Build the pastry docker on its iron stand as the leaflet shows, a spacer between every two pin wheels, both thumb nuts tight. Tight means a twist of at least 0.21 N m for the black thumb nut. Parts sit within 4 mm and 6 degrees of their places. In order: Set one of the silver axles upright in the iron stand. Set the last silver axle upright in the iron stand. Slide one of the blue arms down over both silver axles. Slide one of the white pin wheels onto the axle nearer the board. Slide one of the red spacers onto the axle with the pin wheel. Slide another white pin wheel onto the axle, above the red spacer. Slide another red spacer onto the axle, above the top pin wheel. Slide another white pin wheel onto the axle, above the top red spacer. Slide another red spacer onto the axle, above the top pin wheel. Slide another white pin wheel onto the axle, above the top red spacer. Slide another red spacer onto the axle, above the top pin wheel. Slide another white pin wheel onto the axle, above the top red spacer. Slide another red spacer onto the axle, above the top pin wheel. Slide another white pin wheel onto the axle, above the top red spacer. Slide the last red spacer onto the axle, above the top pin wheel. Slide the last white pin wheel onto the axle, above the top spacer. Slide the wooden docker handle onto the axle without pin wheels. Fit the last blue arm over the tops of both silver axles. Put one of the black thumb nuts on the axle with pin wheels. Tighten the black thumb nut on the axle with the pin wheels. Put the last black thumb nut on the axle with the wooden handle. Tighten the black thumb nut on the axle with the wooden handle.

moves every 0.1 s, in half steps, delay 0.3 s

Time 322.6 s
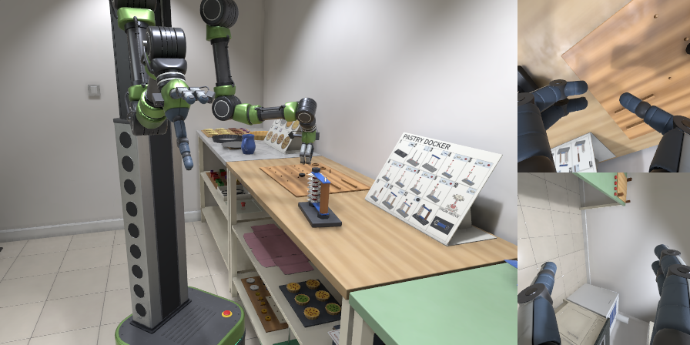C515 R470526418541545421521411460126t500425646i512574647m488574647e419532520 L553591622500600499524501597037t500528629i512473631m488473631e468535636

L497524588503448500500
L499524587501450502500
L499526587501450502500
L500526589500450500500
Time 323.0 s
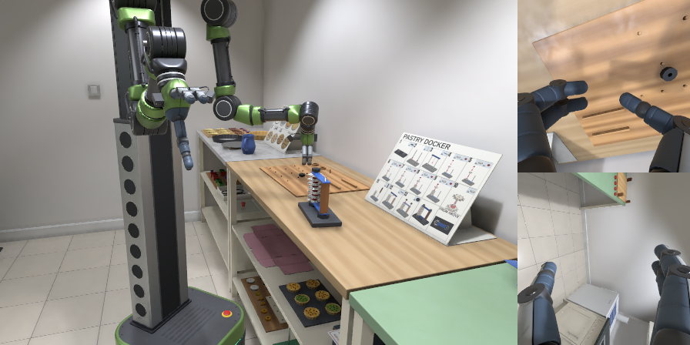C515 R470526418541545421521411460126t500425646i512574647m488574647e419532520 L553595634500600500500500600037t500528629i512473631m488473631e468535636

L500526589502450499500
L498524590502450499500
L499524587502450499500
L498526583502452499500
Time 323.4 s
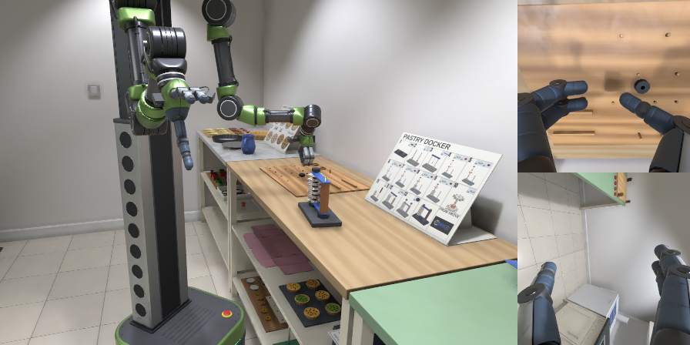C515 R470526418541545421521411460126t500425646i512574647m488574647e419532520 L553599647500600500473500596037t500528629i512473631m488473631e472534637

L497532571501458502500
L499532557501468502500
L498524536501480502500
hold
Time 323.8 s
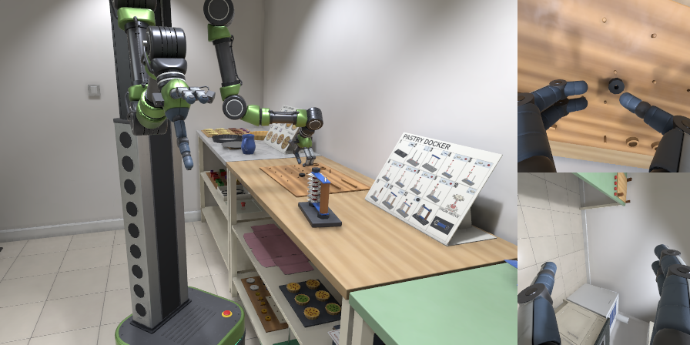C515 R470526418541545421521411460126t500425646i512574647m488574647e419532520 L553604661500600500446500584037t500528629i512473631m488473631e476534639

L497504507
hold
hold
hold
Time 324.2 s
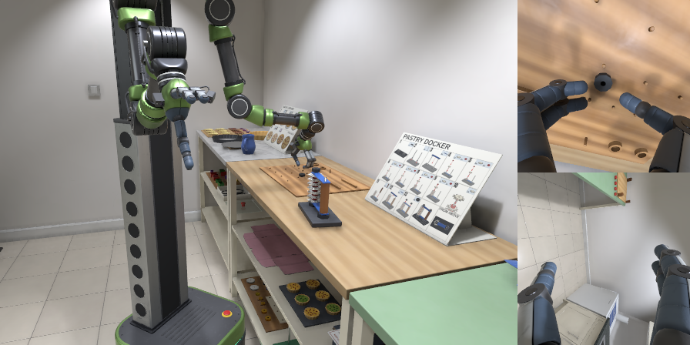C515 R470526418541545421521411460126t500425646i512574647m488574647e419532520 L553606665499600500441499581037t500528629i512473631m488473631e479533640

hold
L500518500499500498500
L501534502
L500544503
L500542503
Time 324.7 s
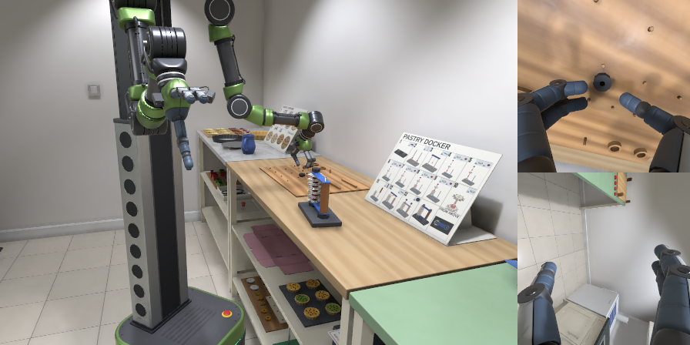C515 R470526418541545421521411460126t500425646i512574647m488574647e419532520 L553607665499600501441499581037t500528629i512473631m488473631e479533640

L498538501
L498534501
L497524500
hold
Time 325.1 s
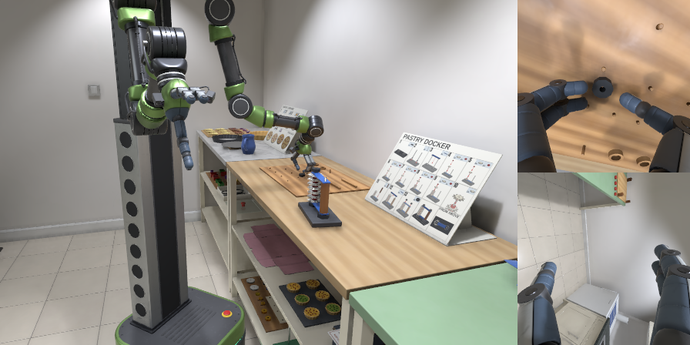C515 R470526418541545421521411460126t500425646i512574647m488574647e419532520 L553614665500600500441500581037t500528629i512473631m488473631e481533641

hold
L498500501
hold
hold
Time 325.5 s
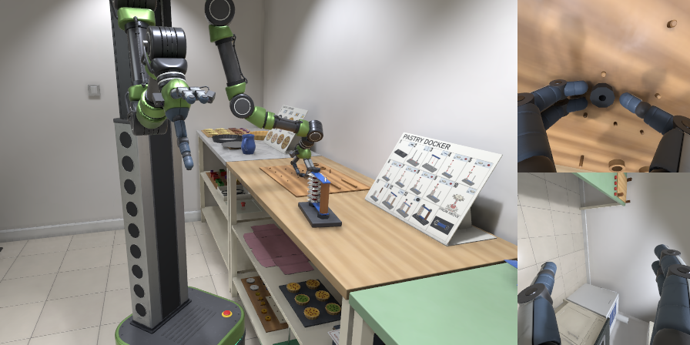C515 R470526418541545421521411460126t500425646i512574647m488574647e419532520 L553617665500600500441500581037t500528629i512473631m488473631e482533641

Lt500495500i500505500m500505500
hold
Lt500495500i500505500m500505500
Lt500495500i500505500m500505500
Lt500495500i500505500m500505500
Lt500495500i500505500m500505500
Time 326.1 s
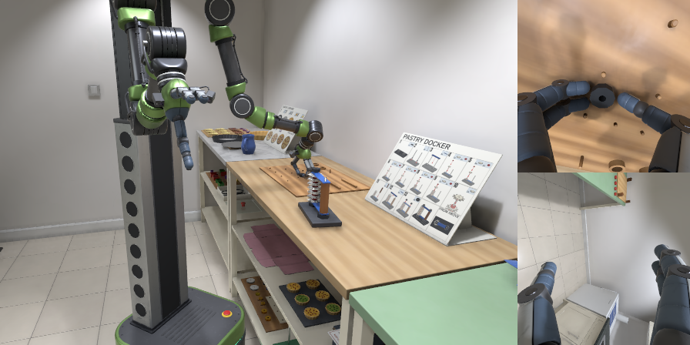C515 R470526418541545421521411460126t500425646i512574647m488574647e419532520 L553617665500600500441500581029t500524629i512477631m488477631e482533641

Lt500499500i500501500m500501500
Lt500498498i500502498m500501498
Lt500495497i500504498m500503498
hold
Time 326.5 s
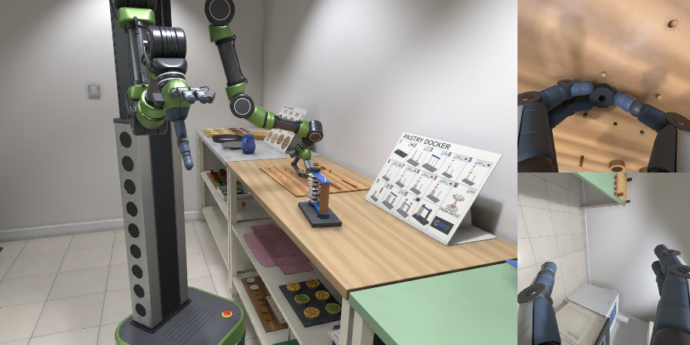C515 R470526418541545421521411460126t500425646i512574647m488574647e419532520 L553617665500600500441500581022t500520630i512480631m488481631e482533641

L498494501
L498482501t500496498
L504466495
L511446485500502500500
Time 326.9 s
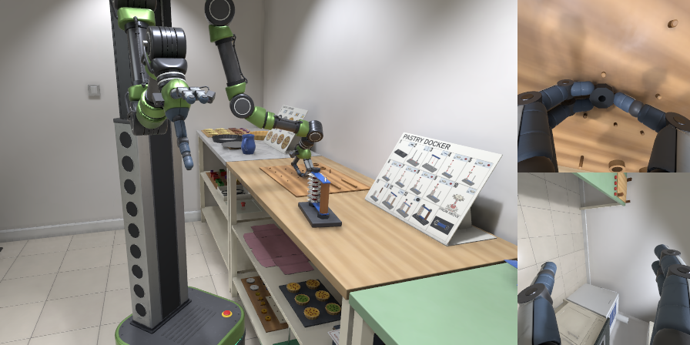C515 R470526418541545421521411460126t500425646i512574647m488574647e419532520 L553617665500600500441500581021t500519629i512480631m488481630e482533641

L528440460500508500500
L549448431500516500500
L565460402500522500500
L572470384500526500500
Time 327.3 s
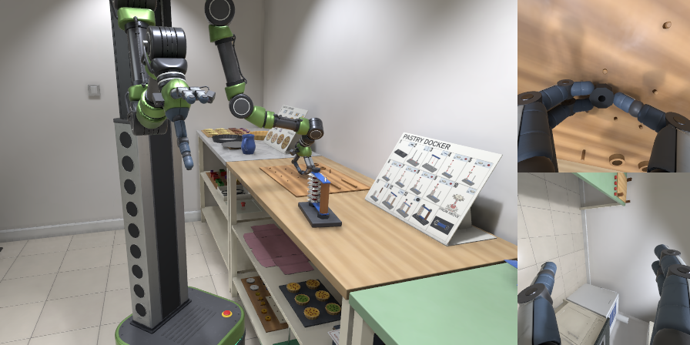C515 R470526418541545421521411460126t500425646i512574647m488574647e419532520 L554610663500600500442500582021t500519629i512480631m488481630e481533640

L569472374500528500500
L561472370499528498500
L552470367497526500500
L545470364497526500500
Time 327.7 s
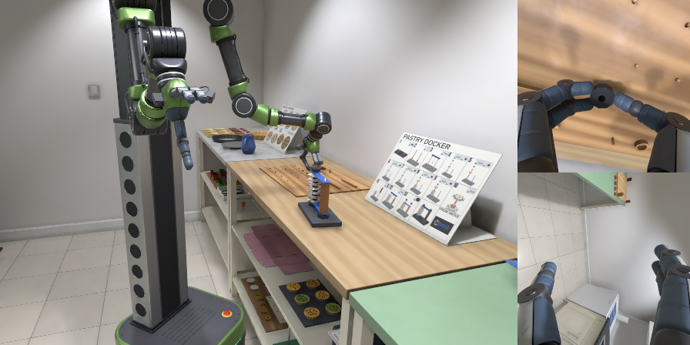C515 R470526418540545421521411460126t500425646i512574647m488574647e419532520 L565605646500600501453499588021t500519629i512480631m488481630e489531636

L538468362497526500500
L532468359499526498500
L523466358499526498500
L518466357499524498500
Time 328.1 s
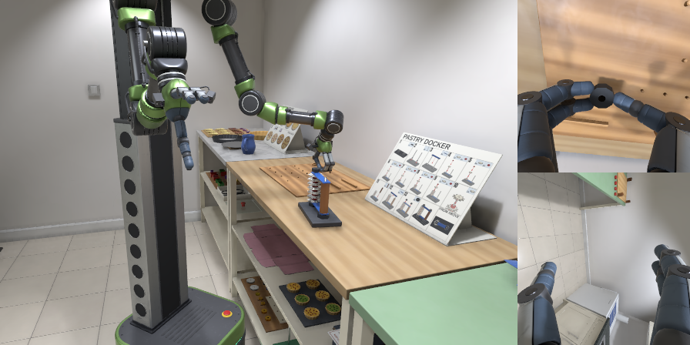C515 R470526418541545421521411460126t500425646i512574647m488574647e419532520 L573600625500600501466500594021t500519629i512480631m488481630e497527629

L510466357497526500500
L505466356496526498500
L498466356496526498500
L492464358498524497500
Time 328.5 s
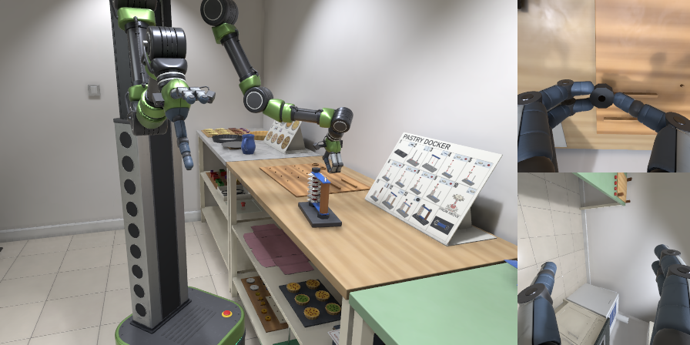C515 R470526418540545421521411460126t500425646i512574647m488574647e419532520 L577595602501600501480500598021t500519629i512480631m488481630e502523620

L484464358498524497500
L478462360498524497500
L471462361496526498500
L465462362496526498500
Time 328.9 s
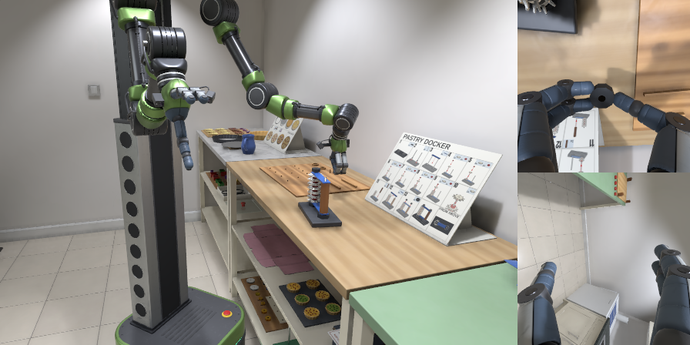C515 R470526418541545421521411460126t500425646i512574647m488574647e419532520 L577591582502600499492501600021t500519629i512480631m488481630e505519609

L455460365496524498500
L445460369497522500500
L434458377501520502500
L427456388504518505500
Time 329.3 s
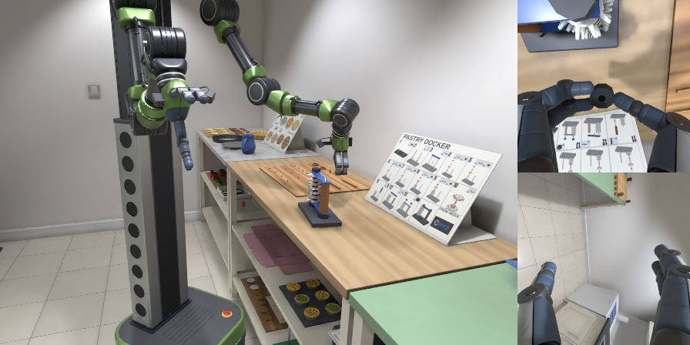C515 R470526418541545421521411460126t500425646i512574647m488574647e419532520 L573585560503600498506502600021t500519629i512480631m488481630e505514599

L427464405504514505500
L437482427504510505500
L456494453502508503500
L475500476
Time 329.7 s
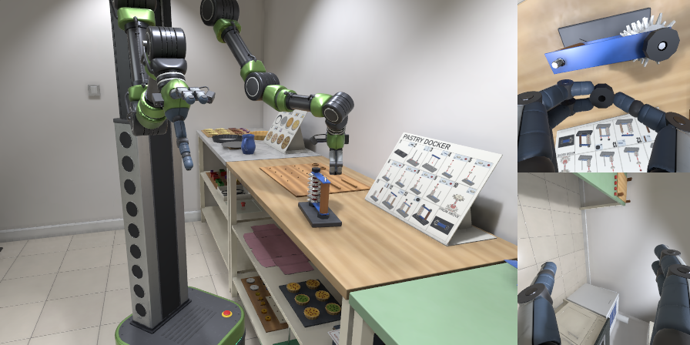C515 R470526418541545421521411460126t500425646i512574647m488574647e419532520 L563579540502600498516501599021t500519629i512480631m488481630e502509588

L490500493501502502500
hold
hold
hold
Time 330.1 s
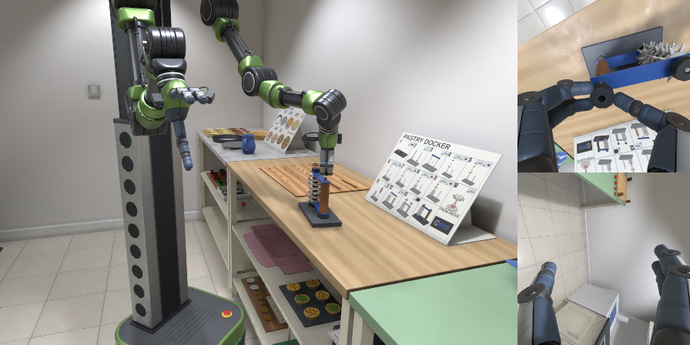C515 R470526418541545421521411460126t500425646i512574647m488574647e419532520 L556578532501600500520500598021t500519629i512480631m488481630e501506584

hold
L500502503500496500500
L501506504500492500500
L501508504t500497499i500505497
L501508504
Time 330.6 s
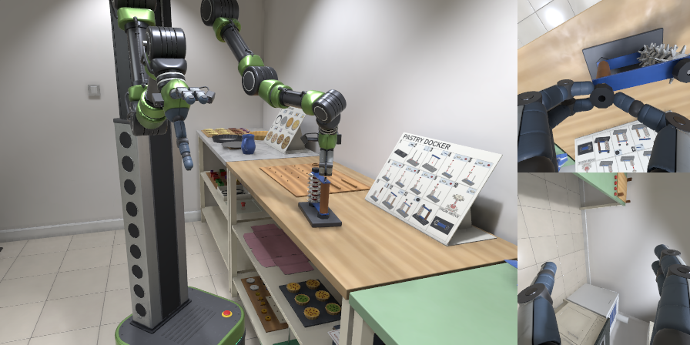C515 R470526418541545421521411460126t500425646i512574647m488574647e419532520 L556578532500600500520499598021t500519629i512480631m488481630e501506583

L498508504
L498510504
L498510504
L498510504
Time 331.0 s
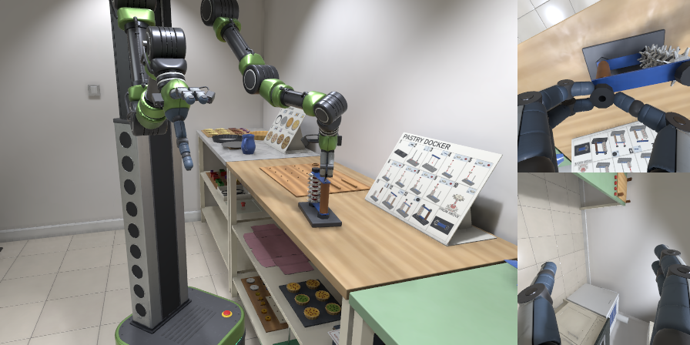C515 R470526418541545421521411460126t500425646i512574647m488574647e419532520 L556580532500600501517499599021t500520629i512481630m488482630e502505583

L498510504
L498510504
L500506503
L498498504
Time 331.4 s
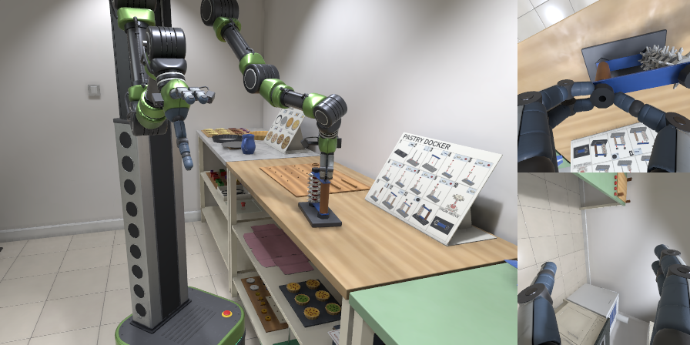C515 R470526418541545421521411460126t500425646i512574647m488574647e419532520 L556581532500600501517499599021t500520629i512481630m488482630e503504582

hold
hold
hold
hold
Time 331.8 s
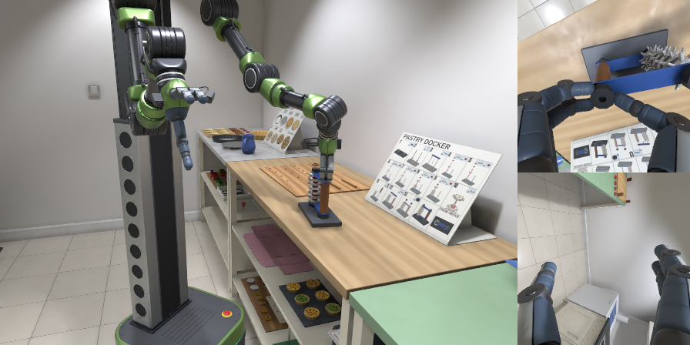C515 R470526418541545421521411460126t500425646i512574647m488574647e419532520 L556582532500600500517500599021t500520629i512481630m488482630e503504582

Li500504499
hold
L500498503498532501500t500493497i500506498m500504498
L500498503498576501500t500492496i500507497m500505498
L500498503498618501500
L498498504500640500500m500506498
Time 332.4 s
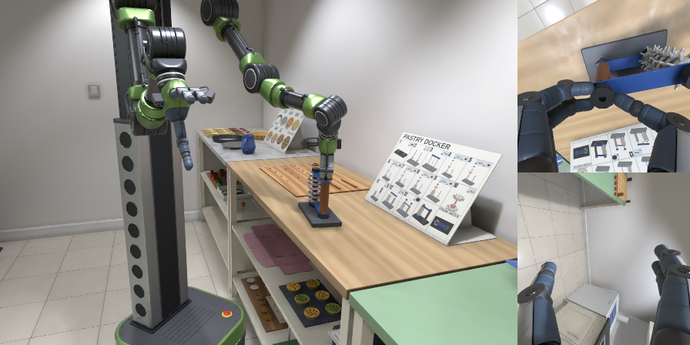C515 R470526418541545421521411460126t500425646i512574647m488574647e419532520 L556582532500600500519500598021t500520629i512481630m488482630e502504582

L497498507499648498500
L497498507499650498500
L499498506499650498500
L501498504499650498500
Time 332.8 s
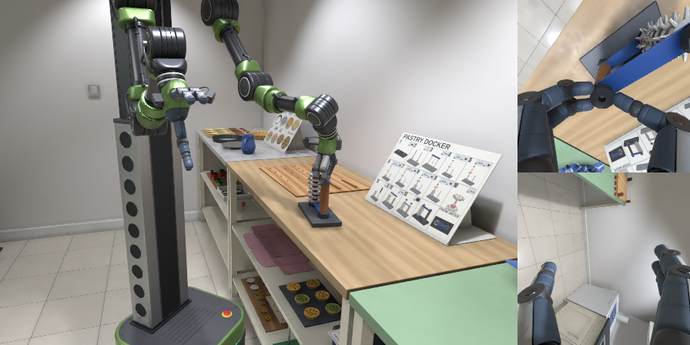C515 R470526418541545421521411460126t500425646i512574647m488574647e419532520 L556582532498600500569501572020t500519628i512481630m488482630e494516591

L501498504499650498500
L501498504498650497500
L502496503498618497500
L502496503495574496500
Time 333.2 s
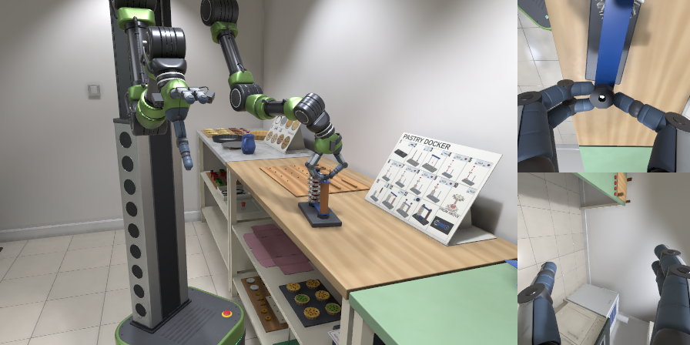C515 R470526418541545421521411460126t500425646i512574647m488574647e419532520 L555582532497600501600503499020t500519628i512481630m488482631e487524603

hold
hold
hold
hold
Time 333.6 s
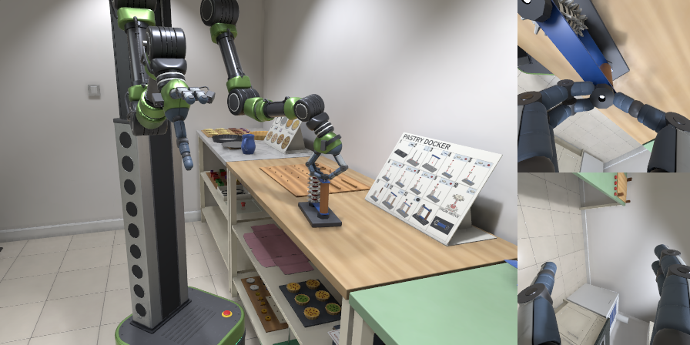C515 R470526418541545421521411460126t500425646i512574647m488574647e419532520 L556582532500600502582501442020t500519628i512481630m488482631e486527609

hold
L500498503500496500500t500495498i500505498m500504498
L498498501500484500500t500499500i500501500m500501500
L498500501500446500500t500501500i500499500m500499500
L497500502498406501500t500502500i500497500m500498500
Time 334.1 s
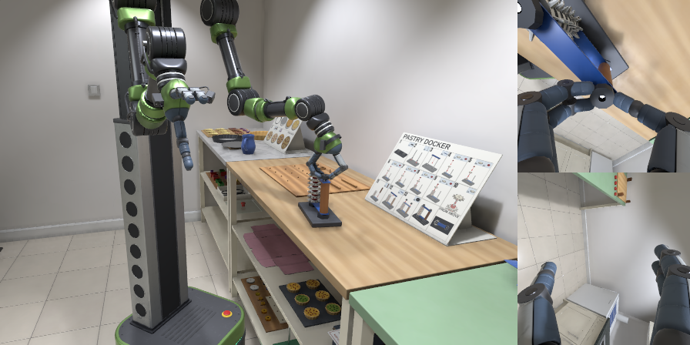C515 R470526418541545421521411460126t500425646i512574647m488574647e419532520 L556582532500600500580501440020t500519629i512481630m488482631e486527609

L498500501500376500500t500503500i500497500m500497500
L501498502500360500500t500502500
L501498502500354497500i500500499
L503496500500352497500
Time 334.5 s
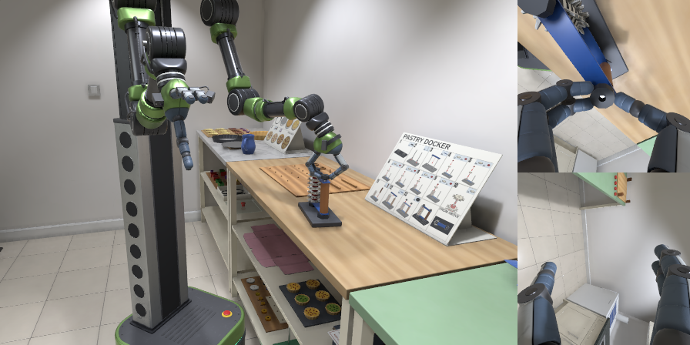C515 R470526418541545421521411460126t500425646i512574647m488574647e419532520 L556582532498600500594501467024t500521629i512479630m488481631e486525605

L501496502500352497500
L501496502502352499500
L500496503503354500500i500500501
L501496504503360500500
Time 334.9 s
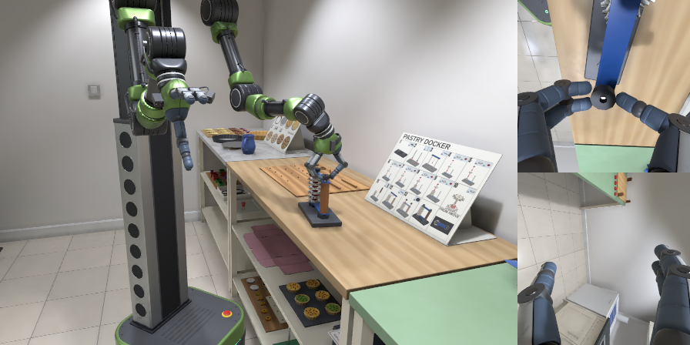C515 R470526418541545421521411460126t500425646i512574647m488574647e419532520 L556582532499600499590502543027t500523629i512478630m488479631e492518595

L499494506503398500500
L500494507503440500500
hold
hold
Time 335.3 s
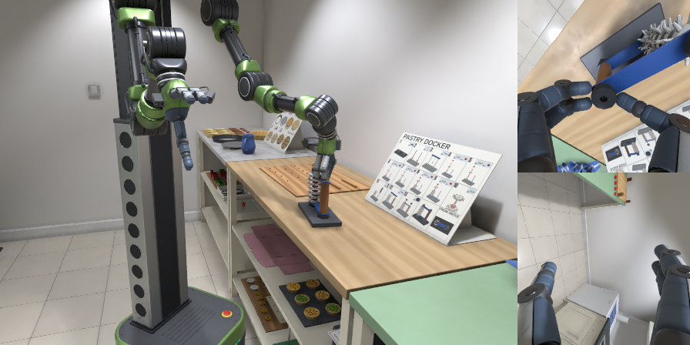C515 R470526418541545421521411460126t500425646i512574647m488574647e419532520 L556582532500600499527501596027t500523629i512478631m488479631e501507584

hold
Lm500498500
L498500501500526500500t500495500i500505500m500506499
L498500501499568498500m500506499
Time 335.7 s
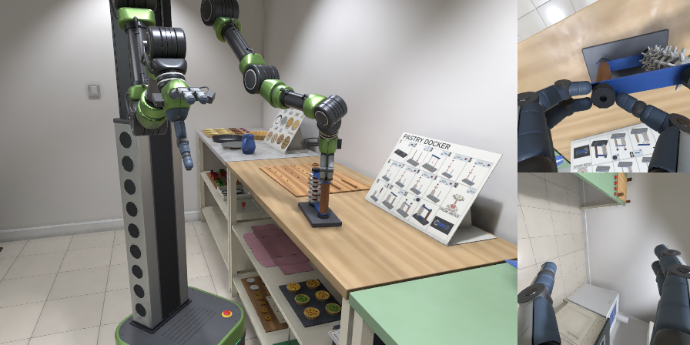C515 R470526418541545421521411460126t500425646i512574647m488574647e419532520 L556582532500600500516500599027t500523629i512478631m488479631e503504583

L497500502499610498500t500498501i500505500
L498498504499636498500i500501500m500501500
L497498507500648500500t500496498i500502499m500503499
L499500506502650499500t500492496i500504498m500505498
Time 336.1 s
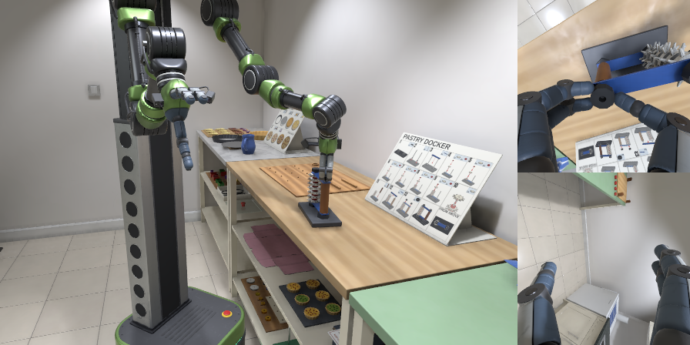C515 R470526418541545421521411460126t500425646i512574647m488574647e419532520 L556582532500600499542501591022t500521630i512482631m488481631e499509586

L499500506500652497500t500491495i500506497m500507497
L501498504498652497500
L501498504498652497500t500492496
L501498504498652497500
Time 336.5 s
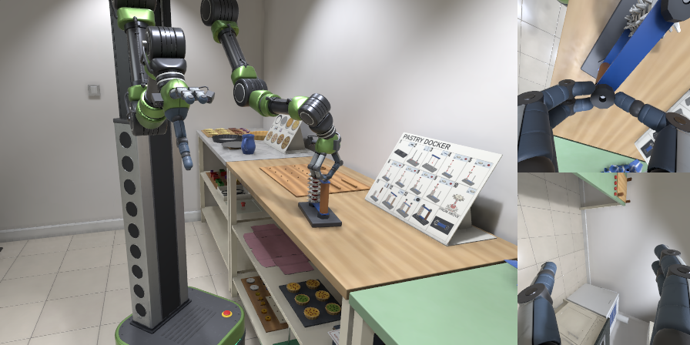C515 R470526418541545421521411460126t500425646i512574647m488574647e419532520 L556582532498600500594502534021t500519629i512482631m488481631e490520597

L502496503496626495500m500508496
L504496502495582496500
hold
hold
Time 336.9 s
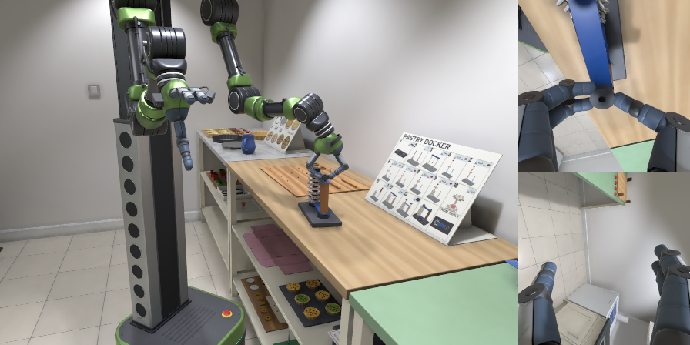C515 R470526418541545421521411460126t500425646i512574647m488574647e419532520 L555582532498600502590502456020t500519628i512482631m488481631e486526607

L500496503499506498500
hold
hold
hold
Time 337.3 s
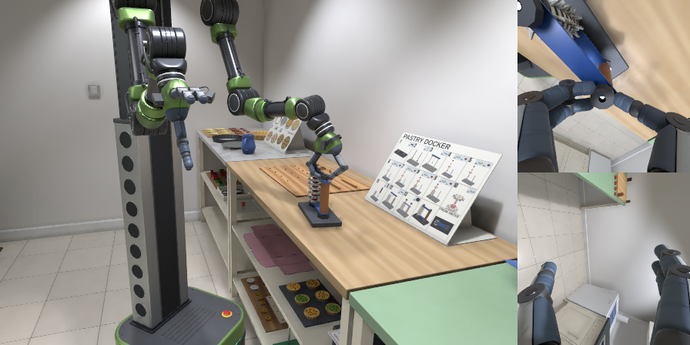C515 R470526418541545421521411460126t500425646i512574647m488574647e419532520 L556582532499600500581501441020t500519629i512482630m488482631e486527609

L500498503500494500500t500494497i500504498m500506498
L500498503500484500500t500498499i500502499m500502499
L497498502500446500500t500501500i500499500m500499500
L497498502500408500500t500502500i500498500m500498500
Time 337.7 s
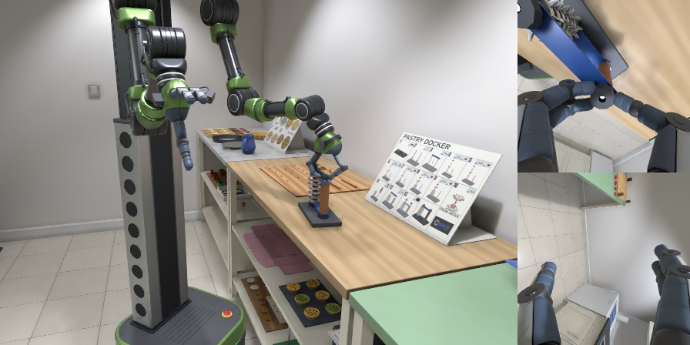C515 R470526418541545421521411460126t500425646i512574647m488574647e419532520 L556582532500600500580500440020t500519629i512482630m488481631e486527609

L498498501500374500500t500503500i500496500m500497500
L501498502500360500500i500497500
L501498502500354497500
L501498502500352497500
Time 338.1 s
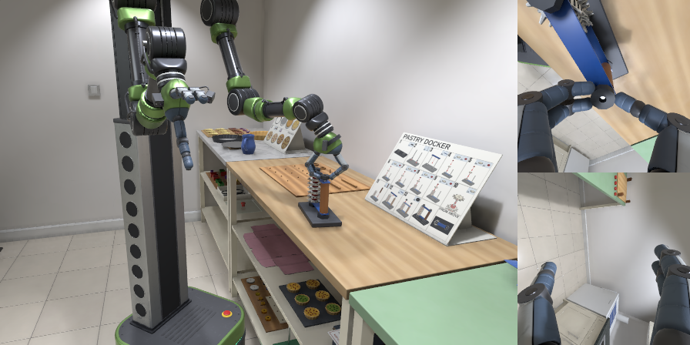C515 R470526418541545421521411460126t500425646i512574647m488574647e419532520 L555582532498600500599502485026t500522629i512479631m488479631e486525605

L501498502500352497500
L501496502502352499500
L500496503503352500500i500499500
L501496504503360500500
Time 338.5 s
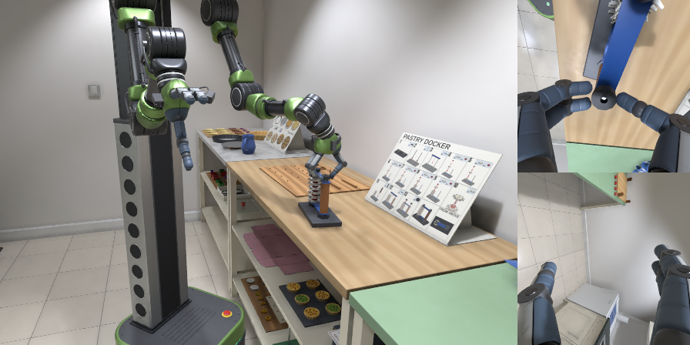C515 R470526418541545421521411460126t500425646i512574647m488574647e419532520 L556582532499600499585501552028t500523629i512478631m488478631e491518595

L499496506503398500500
L500494507503442500500
hold
L498496504500492500500
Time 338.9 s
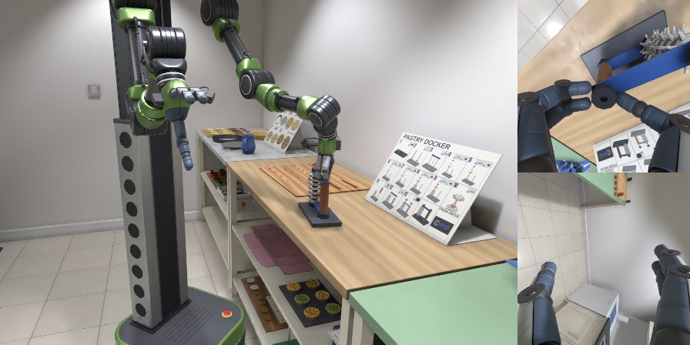C515 R470526418541545421521411460126t500425646i512574647m488574647e419532520 L556582532500600499527501596029t500523629i512477631m488478631e501506584

hold
hold
hold
L500498503500546500500t500495501i500505500m500505500
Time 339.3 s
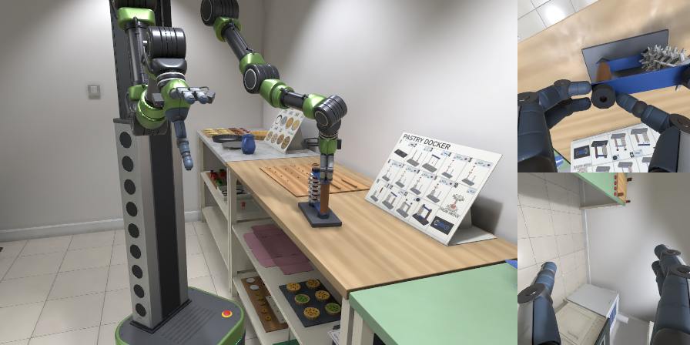C515 R470526418541545421521411460126t500425646i512574647m488574647e419532520 L556582532500600500516500599029t500523629i512477631m488478631e502504582

L500498503498592501500
L498500504500630500500t500495500i500505500m500505500
L497498507499644498500t500501500i500502500m500500499
L497498507500648497500t500496498i500502499m500502499
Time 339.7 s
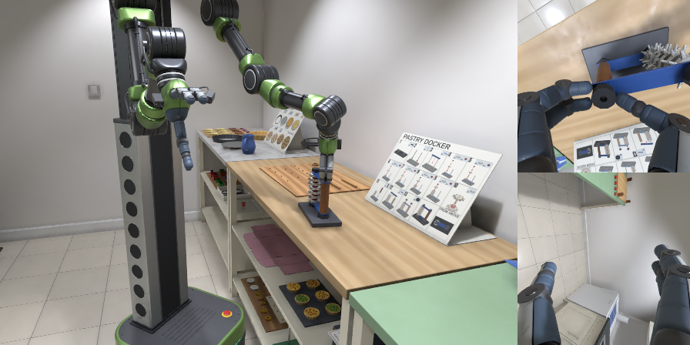C515 R470526418541545421521411460126t500425646i512574647m488574647e419532520 L556582532499600499542501591022t500520630i512481631m488481631e500507584

L499498506500650497500t500493496i500504498m500505498
L501498504500652497500t500490495i500506497m500507497
L501498504499652498500
L501496504498652497500i500506497
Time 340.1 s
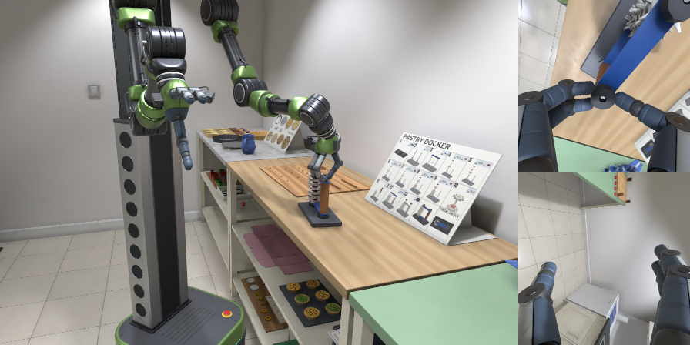C515 R470526418541545421521411460126t500425646i512574647m488574647e419532520 L555582532498600500590502543021t500519630i512481631m488481631e491519595

L502496503496642498500m500507497
L501496502495604496500
L503494500495560496500
hold
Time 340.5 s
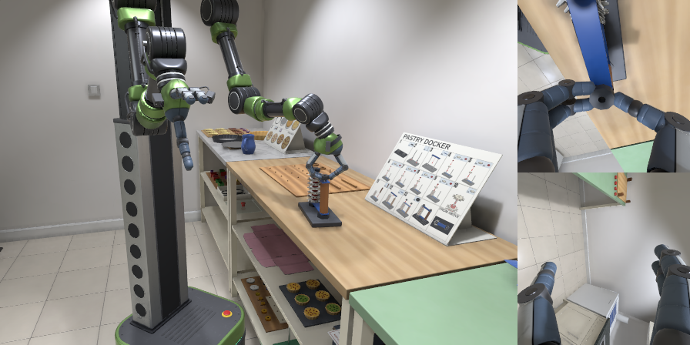C515 R470526418541545421521411460126t500425646i512574647m488574647e419532520 L555582532498600502593502463019t500518629i512482630m488482630e486526606

L501496502
hold
hold
hold
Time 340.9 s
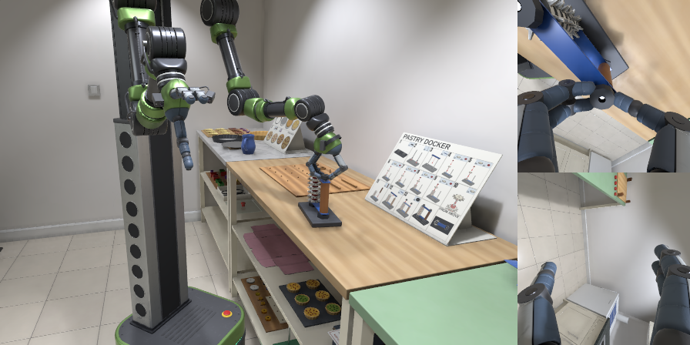C515 R470526418541545421521411460126t500425646i512574647m488574647e419532520 L556582532500600500580500440019t500518629i512482630m488482630e486527609

hold
hold
L498496504
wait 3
L498496504500496500500t500496498i500503499m500504499
L500496503500484500500t500501500i500501500m500501500
L498496504500448500500t500501500i500499500m500499500
L498498501501408502500t500502500i500497500m500497500
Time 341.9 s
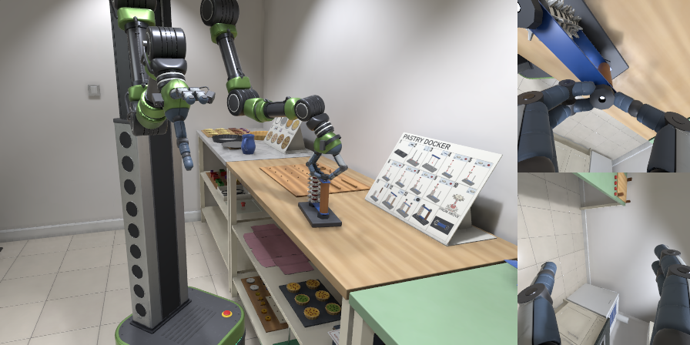C515 R470526418541545421521411460126t500425646i512574647m488574647e419532520 L556582532500600500581500441020t500519629i512482630m488482630e486527609

L498498501500376500500t500502500i500496500m500496500
L500498500500360500500t500502499
L501498502500354497500
L501496502500352497500t500501499
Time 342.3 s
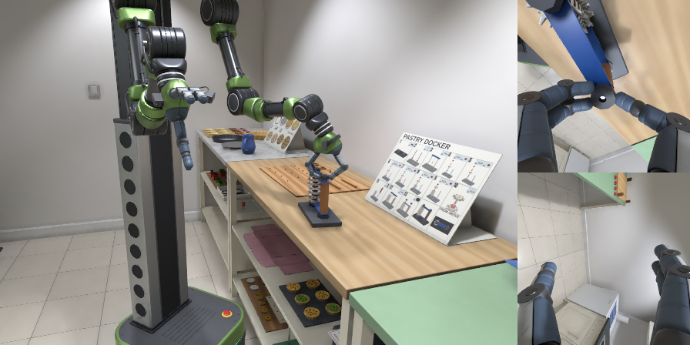C515 R470526418541545421521411460126t500425646i512574647m488574647e419532520 L555582532498600500599502485026t500522630i512479631m488478631e486525605

L501496502503352498500
L501496502502352499500
L500496503503352500500
L501496504503360500500
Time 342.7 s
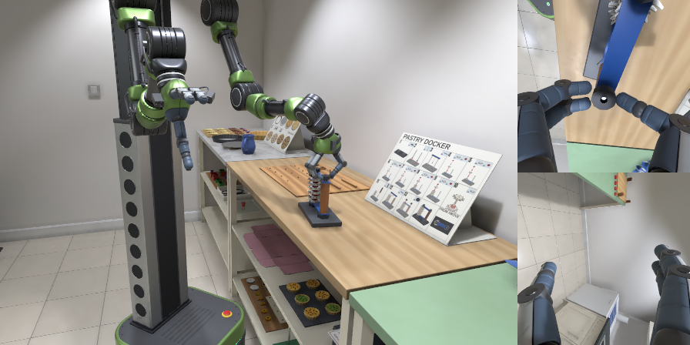C515 R470526418541545421521411460126t500425646i512574647m488574647e419532520 L556582532499600499585502552029t500523629i512478631m488477631e491519595

L499496506503398500500
L500496507503440500500
hold
Lt500500501
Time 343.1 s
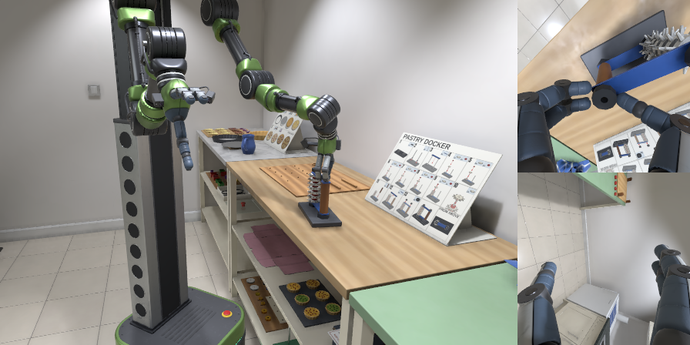C515 R470526418541545421521411460126t500425646i512574647m488574647e419532520 L556582532500600499527501596029t500523629i512478631m488477631e501507584

hold
hold
L498498501500546500500t500495500i500505500m500505500
L498498501499592498500
